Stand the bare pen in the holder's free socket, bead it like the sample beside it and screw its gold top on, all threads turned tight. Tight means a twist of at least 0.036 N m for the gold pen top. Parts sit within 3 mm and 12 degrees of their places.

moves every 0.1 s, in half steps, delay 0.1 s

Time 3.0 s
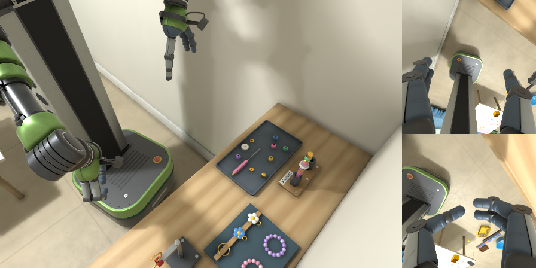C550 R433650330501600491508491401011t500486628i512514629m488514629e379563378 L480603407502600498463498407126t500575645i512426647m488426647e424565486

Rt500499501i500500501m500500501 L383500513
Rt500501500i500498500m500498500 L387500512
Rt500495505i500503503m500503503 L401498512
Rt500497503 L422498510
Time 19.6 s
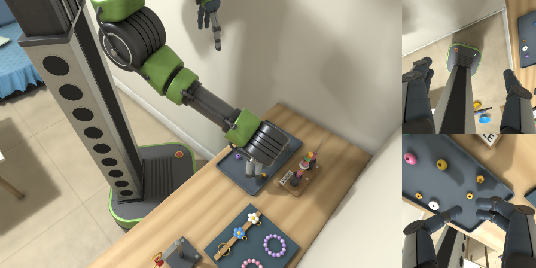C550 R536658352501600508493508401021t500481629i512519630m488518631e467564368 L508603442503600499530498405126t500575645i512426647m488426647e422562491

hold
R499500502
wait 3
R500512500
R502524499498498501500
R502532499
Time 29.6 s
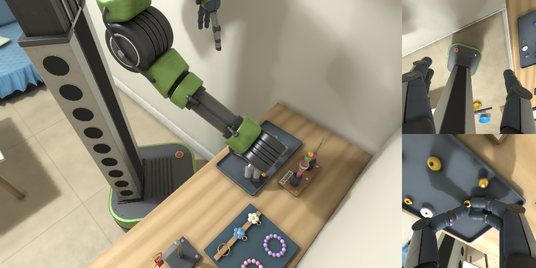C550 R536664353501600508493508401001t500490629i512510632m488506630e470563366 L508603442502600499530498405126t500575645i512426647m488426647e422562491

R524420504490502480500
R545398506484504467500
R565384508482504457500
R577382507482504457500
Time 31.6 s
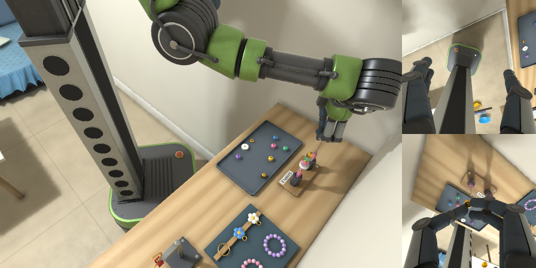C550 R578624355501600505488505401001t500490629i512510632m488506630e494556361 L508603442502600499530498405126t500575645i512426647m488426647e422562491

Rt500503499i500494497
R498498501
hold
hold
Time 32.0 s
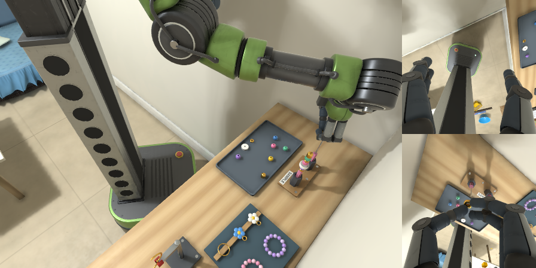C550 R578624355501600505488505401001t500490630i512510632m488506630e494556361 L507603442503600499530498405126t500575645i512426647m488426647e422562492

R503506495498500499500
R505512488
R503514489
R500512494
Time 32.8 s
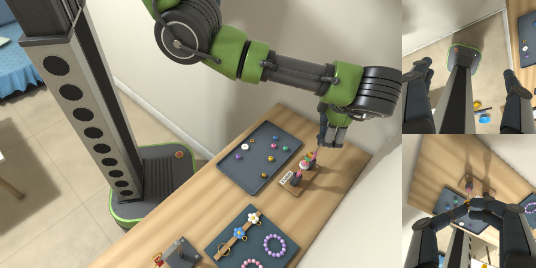C550 R579628353502600503488504401001t500490630i512510632m488506630e495555360 L508603442503600499530498405126t500575645i512426647m488426647e422562491

R498524501
R499538502
R499546502
R497550503
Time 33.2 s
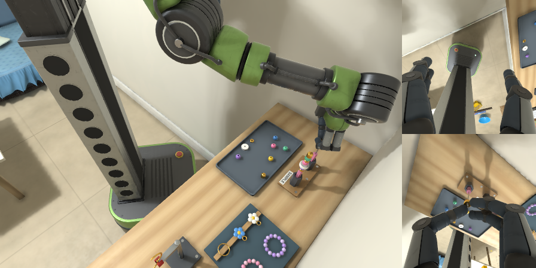C550 R579633353502600504488504401001t500490630i512510632m488506630e497554360 L508603442503600499530498405126t500575645i512426647m488426647e422562491

R496550501
R496548501
R498540501
R496530501
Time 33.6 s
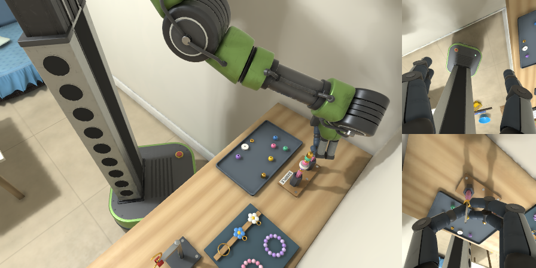C550 R579642353502600504488504401001t500490630i512510632m488506630e501552359 L508603442503600499530498405126t500575645i512426647m488426647e422562491

hold
hold
R497500503
hold
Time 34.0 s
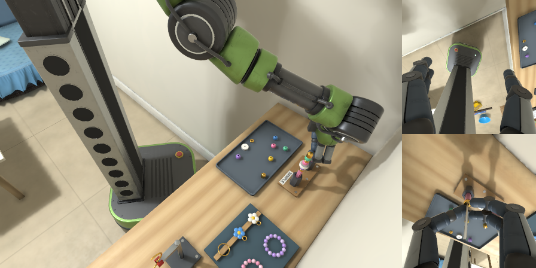C550 R579645353502600503488504401001t500490630i512510632m488506630e502551358 L508603442503600499530498405126t500575645i512426647m488426647e422562492

hold
R498498501
Rt500502499i500497498
Rt500501500i500499500
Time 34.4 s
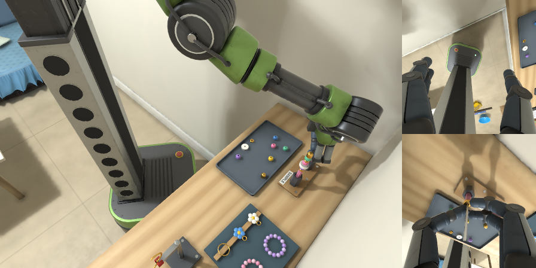C550 R579645353502600503488504401001t500490630i512510632m488506630e502551358 L508603442503600499530498405126t500575645i512426647m488426647e422562491

R498500501t500498500i500502500m500502500
Rt500497500i500503500m500503500
Rt500495500i500505500m500507500
Rt500491500i500509500m500512501
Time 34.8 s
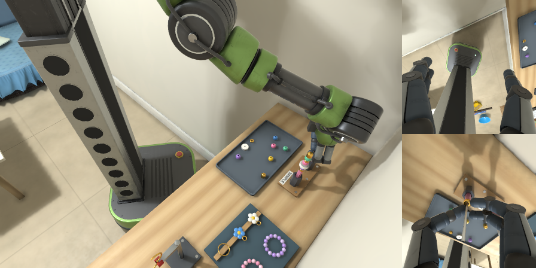C550 R579645353502600503488504401005t500488630i512512632m488508630e502551358 L508603442503600499530498405126t500575645i512426647m488426647e422562491

Ri500507499
Ri500505499
hold
hold
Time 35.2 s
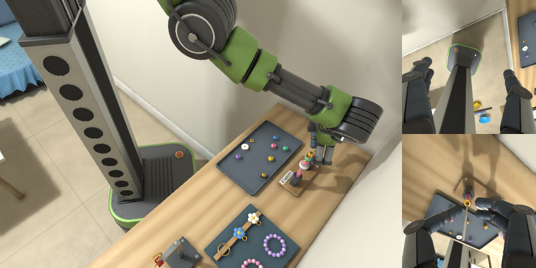C550 R579645353502600503488504401023t500479630i512519631m488519631e502551358 L508603442503600499530498405126t500575645i512426647m488426647e422562491

R498486501
R498464501
R496430501
R492394502499500498500
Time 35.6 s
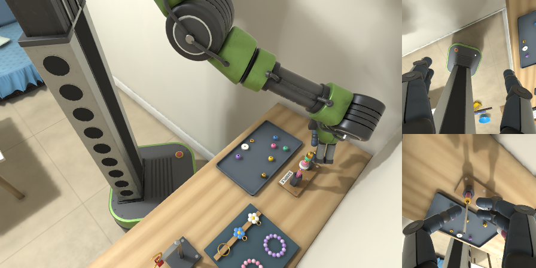C550 R579640353502600503488504401023t500479630i512520631m488519631e499553359 L508603442502600499530498405126t500575645i512426647m488426647e422562491

R477380507497500490500
R453384511493502477500
R428398517491502467500
R400416522488502460500
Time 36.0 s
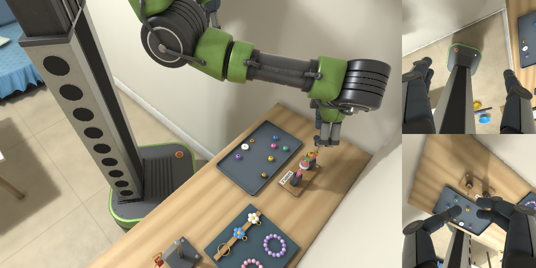C550 R573621355513599500488502401023t500479630i512520631m488519631e482561365 L508603442502600499530498405126t500575645i512426647m488426647e422562492

R381438528489502462500
R373484530494502473500
R377528529
R390574523501500504500
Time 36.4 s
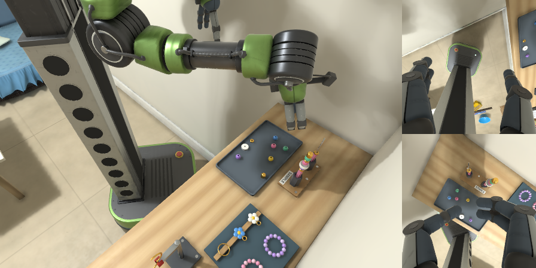C550 R553616359531595496487500401023t500479630i512520631m488519631e453565375 L507603442503600499530498405126t500575645i512426647m488426647e422562491

R406600519504500515500
R423618516507500525500
R434626515508500529500
R439628513509500531500
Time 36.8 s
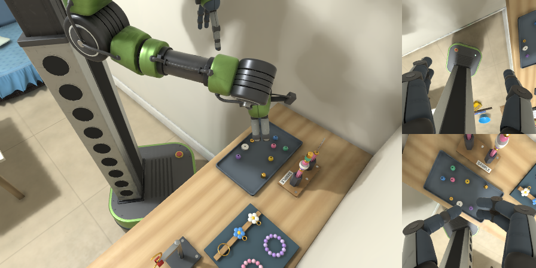C550 R538635362519598499487502401023t500479630i512520631m488519631e447564377 L508603442503600499530498405126t500575645i512426647m488426647e422562491

R443624512509500531500
R451608510508500527500
R462584507506500521500
R476550505
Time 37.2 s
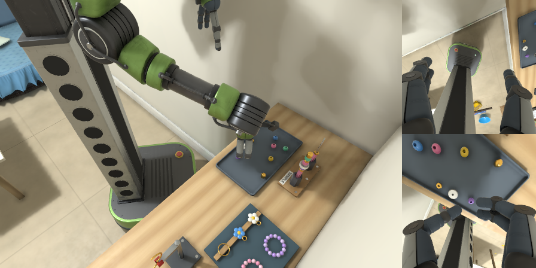C550 R530655364503600504487504401023t500479630i512520631m488519631e453565375 L508603442503600499530498405126t500575645i512426647m488426647e422562491

hold
hold
hold
hold
hold
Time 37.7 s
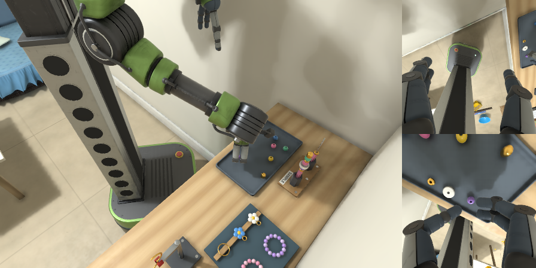C550 R528658364501600504487504401023t500479630i512520631m488519631e454565375 L508603442503600499530498405126t500575645i512426647m488426647e422562491

hold
R498498499
hold
R496498501
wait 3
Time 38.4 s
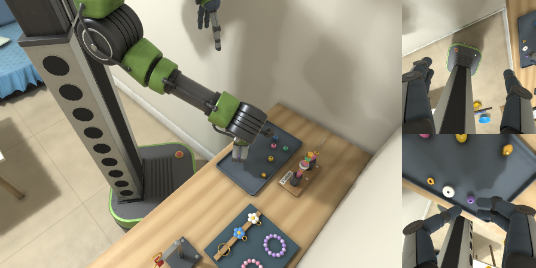C550 R528657364501600504487504401023t500479630i512520631m488519631e454565375 L508603442503600499530498405126t500575645i512426647m488426647e422562491

R500502500
R500514500
R502526499
R500534500
R500532500
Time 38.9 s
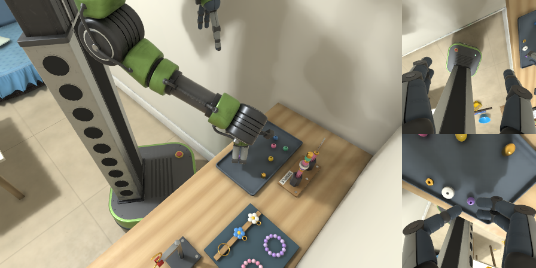C550 R528660364501600504487504401023t500479630i512520631m488519631e456565374 L508603442503600499530498405126t500575645i512426647m488426647e422562491

R498526501
R498518501
hold
hold
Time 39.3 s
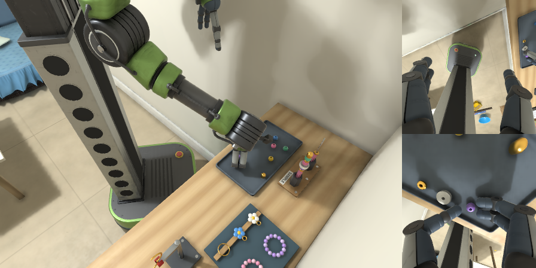C550 R528665364500600504487504401023t500479630i512520631m488519631e458565373 L508603442503600499530498405126t500575645i512426647m488426647e422562491

hold
hold
Rt500506500i500495500m500495500
hold
Rt500506500i500495500m500495500
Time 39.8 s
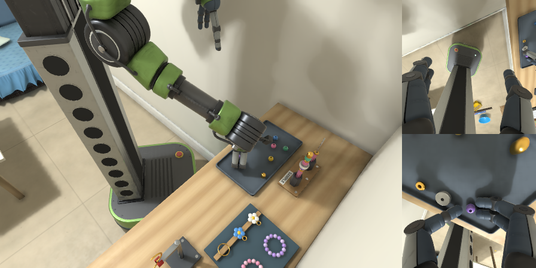C550 R528665364501600504487504401016t500483630i512517631m488516631e458565373 L508603442503600499530498405126t500575645i512426647m488426647e422562491

Rt500506500i500495500m500495500
Rt500506500i500495500m500495500
Rt500506500i500495500m500495500
Rt500500499i500497500m500500499
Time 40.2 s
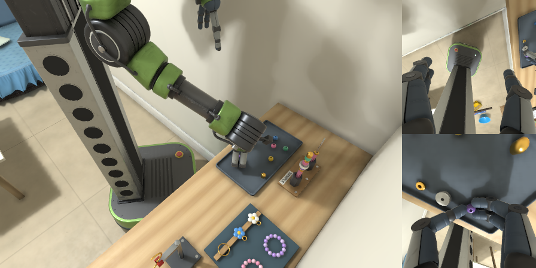C550 R528665364501600504487504401006t500489631i512512631m488512631e458565373 L508603442503600499530498405126t500575645i512426647m488426647e422562491

Rt500503498i500499499m500498499
Rt500504497i500498498m500498498
hold
R498498501t500503498m500498499
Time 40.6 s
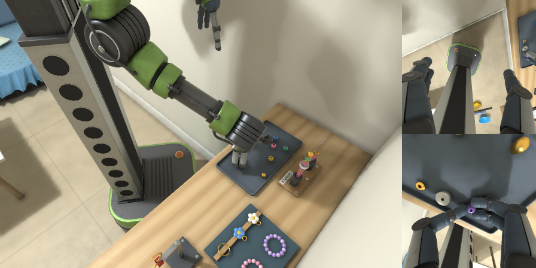C550 R528665364501600504487504401005t500490630i512511631m488512631e458565373 L508603442503600499530498405126t500575645i512426647m488426647e422562491

R498492501t500502499
R500480500
R502464499499500498500
R517444495497500488500
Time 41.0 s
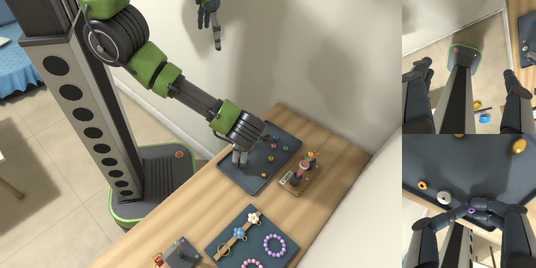C550 R529662364501600504486504401005t500490630i512511631m488512631e457565373 L508603442503600499530498405126t500575645i512426647m488426647e422562491

R541426490492500473500
R566414485489500462500
R582412483490500457500
R590416480489500462500
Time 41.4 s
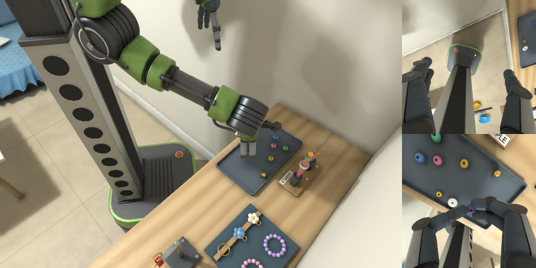C550 R539649362519598499487502401005t500490630i512511631m488512631e451565376 L507603442503600499530498405126t500575645i512426647m488426647e422562491

R596420479492500471500
R602422479
R606426478499500498500
R610432477504500515500
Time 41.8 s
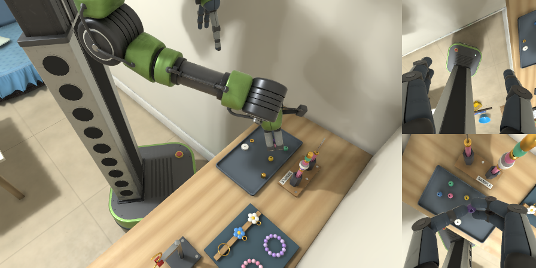C550 R557635358531595496487500401005t500490630i512511631m488512631e458565373 L507603442503600499530498405126t500575645i512426647m488426647e422562491

R613438474507498533500
R609442475510498543500
R592452480511498545500
R563464486508500535500t500503499m500497499
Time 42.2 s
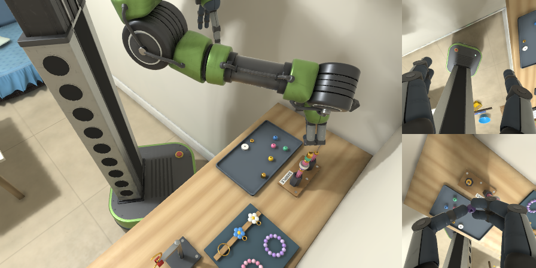C550 R575626354510600501488502401005t500490630i512511631m488512631e486559363 L508603442503600499530498405126t500575645i512426647m488426647e422562491

R531478493
R508488500502500508500
hold
hold
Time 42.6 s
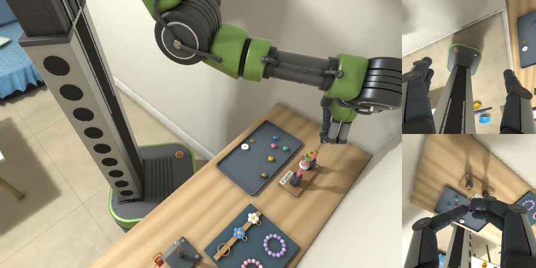C550 R579623353501600503488503401005t500490630i512511631m488512631e495555361 L508603442503600499530498405126t500575645i512426647m488426647e422562492

R498500501
hold
hold
R502502501499500502500
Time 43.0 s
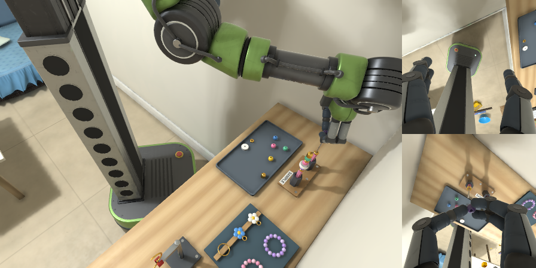C550 R579624353501600503488503401005t500490630i512511631m488512631e496555361 L508603442502600499530498405126t500575645i512426647m488426647e422562491

R504506505497500505500
R506510507496500507500
R506514507494500508500
R505514505
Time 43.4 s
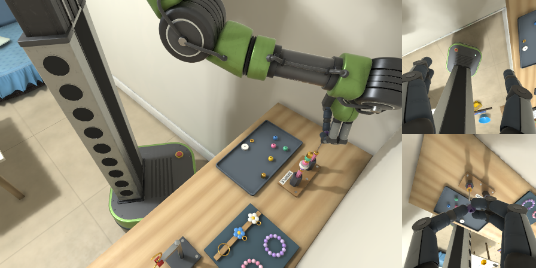C550 R580626354497600501488501401005t500490630i512511631m488512631e499554361 L508603442503600499530498405126t500575645i512426647m488426647e422562492

R503514503
R501512502
R496510501
R496510501
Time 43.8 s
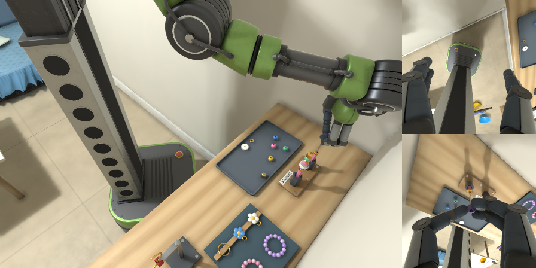C550 R581628354496600500488500401005t500490630i512511631m488512631e500553361 L508603442503600499530498405126t500575645i512426647m488426647e422562492

R496512501
R498528501
R496548501
R496560501
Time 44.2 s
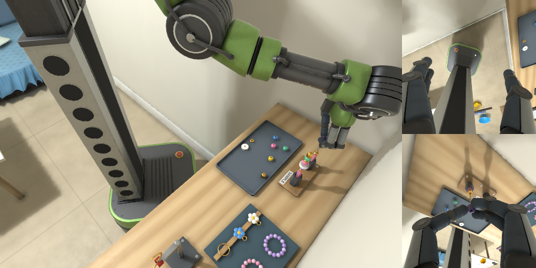C550 R581633354496600500488500401005t500490630i512511631m488512631e502552360 L508603442503600499530498405126t500575645i512426647m488426647e422562491

R497562503
R497552503
R497538503
R496520501
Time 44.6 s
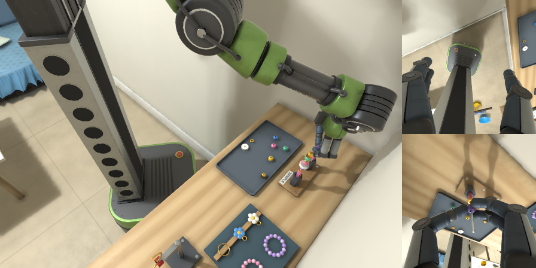C550 R581643354495600500488500401005t500490630i512511631m488512631e506549359 L508603442503600499530498405126t500575645i512426647m488426647e422562491

hold
hold
hold
Rt500502499m500498499
Rt500501500i500499500m500499500
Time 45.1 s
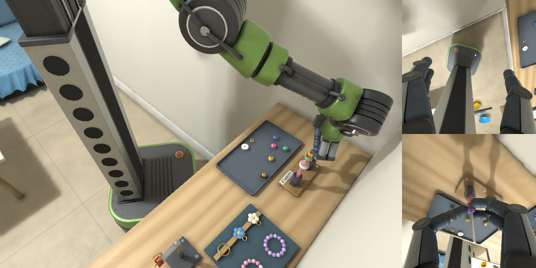C550 R580644354496600500488500401005t500490630i512511631m488512631e507549359 L508603442503600499530498405126t500575645i512426647m488426647e422562492

R498500501t500499500i500501500m500501500
Rt500498500i500502500m500502500
Rt500497500i500504500m500504500
Rt500496500i500505500m500505500
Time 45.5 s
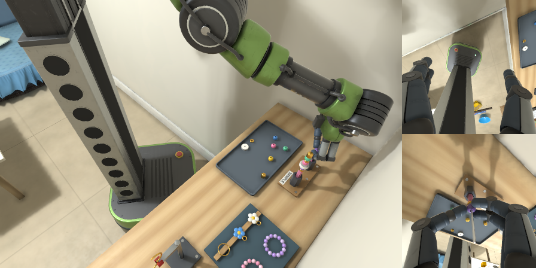C550 R581644354496600500488500401009t500487630i512514631m488514631e507548359 L508603442503600499530498405126t500575645i512426647m488426647e422562491

Rt500487500i500512500m500512500
Rt500489499i500508499m500508499
Ri500505500
hold
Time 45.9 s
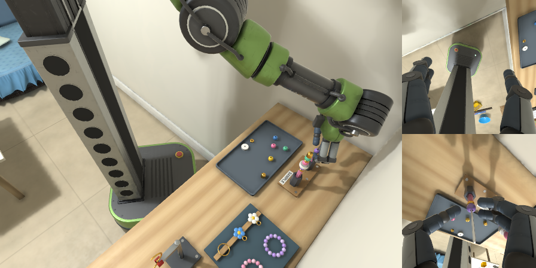C550 R580644354496600500488500401030t500476630i512523631m488523630e507548359 L508603442503600499530498405126t500575645i512426647m488426647e422562491

R499494502i500501500m500501500
R499476502
R499454502
R496420501
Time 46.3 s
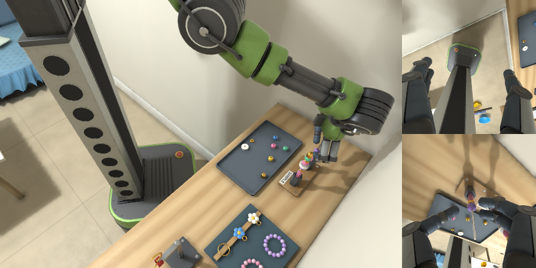C550 R581641354496600500488500401031t500475629i512524631m488523630e505550359 L508603442502600499530498405126t500575645i512426647m488426647e422562492

R488398501
R454408507498502494500
R417440515498504486500
R390490531498510465500
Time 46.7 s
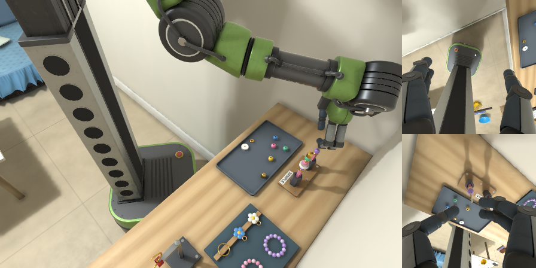C550 R575627355499600500487499401031t500475629i512524631m488524630e491557363 L508603442502600499530498405126t500575645i512426647m488426647e422562492

R385524541497514447500
R387552547499518446500
R393564549500520456500
R403576546505522480500
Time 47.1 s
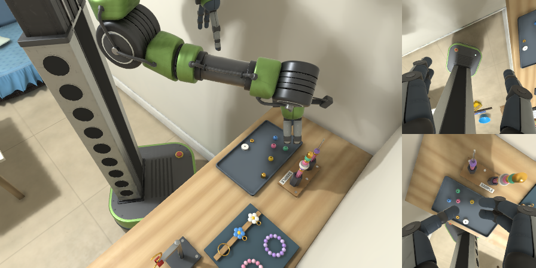C550 R557633363527596498478504403031t500475629i512524631m488524630e457565373 L507603442503600499530498405126t500575645i512426647m488426647e422562491

R411584544511520501500
R418590542515518523500
R424592538517518537500
R435580533516514541500
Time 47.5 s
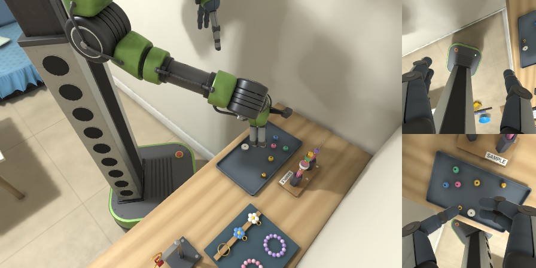C550 R542648370520598502466509406031t500475629i512524631m488524630e448564376 L508603442503600499530498405126t500575645i512426647m488426647e422562491

R449562525512512536500
R467536516509506523500
R484516509
hold
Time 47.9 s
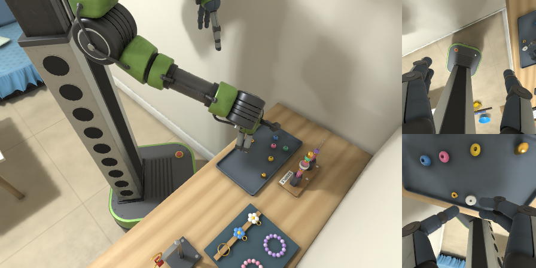C550 R535657374504600507460508409031t500475629i512524631m488524630e451565375 L508603442503600499530498405126t500575645i512426647m488426647e422562491

hold
hold
R499512498
R499526498
R499534498
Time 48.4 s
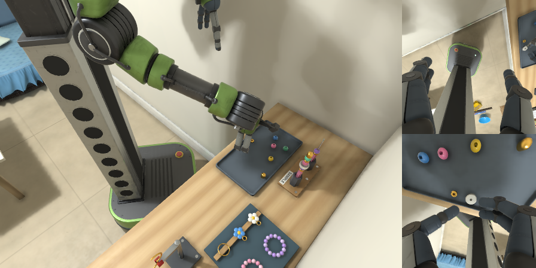C550 R535658374504600507460508409031t500475629i512524631m488524630e452565375 L508603442503600499530498405126t500575645i512426647m488426647e422562491

R500532500
R500526500
R498518501
hold
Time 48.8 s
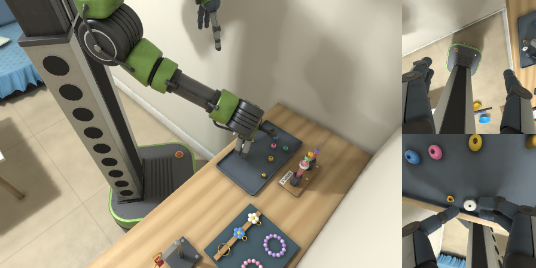C550 R535664374504600507460508409031t500475629i512524631m488524630e455565374 L508603442503600499530498405126t500575645i512426647m488426647e422562491

R498502501
R498500501
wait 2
Rt500505500i500495500m500495500
hold
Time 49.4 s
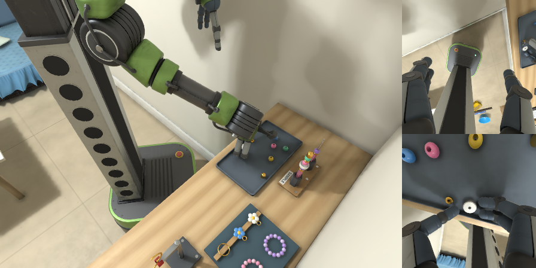C550 R535664374504600507460508409031t500475629i512524631m488523630e455565374 L508603442503600499530498405126t500575645i512426647m488426647e422562491

Rt500505500i500495500
Rt500505500i500495500m500495500
Rt500505500i500495500m500495500
Rt500505500i500495500m500495500
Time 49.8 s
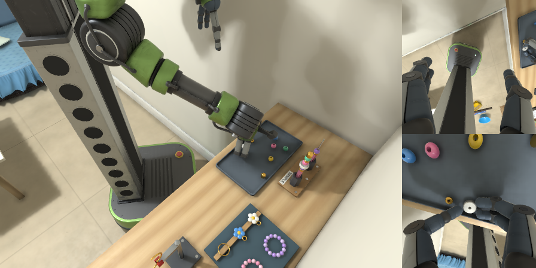C550 R535664374504600507460508409018t500482629i512517631m488517630e455565374 L508603442503600499530498405126t500575645i512426647m488426647e422562491

Rt500505500i500495500m500495500
Rt500503500i500495500m500498500
Rt500501499i500499499m500499499
Rt500503498i500498498m500498498
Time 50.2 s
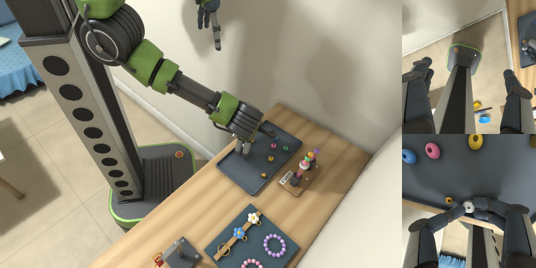C550 R535664374504600507460508409011t500486630i512513631m488514631e455565374 L508603442503600499530498405126t500575645i512426647m488426647e422562491

Rt500504497i500497498m500497498
Rt500503498i500498499m500498499
R498498501t500504498i500497498m500497499
R498492501
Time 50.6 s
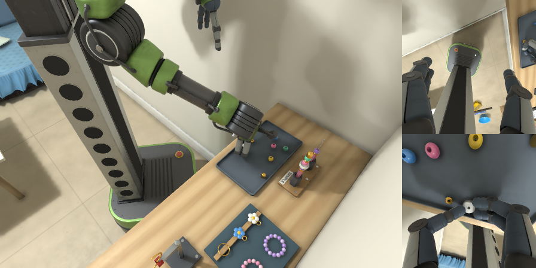C550 R535664374504600507460508409011t500486629i512514631m488515630e455565374 L508603442503600499530498405126t500575645i512426647m488426647e422562491

R500478500
R504460499499500498500
R520438490494496487500
R546418479489492470500
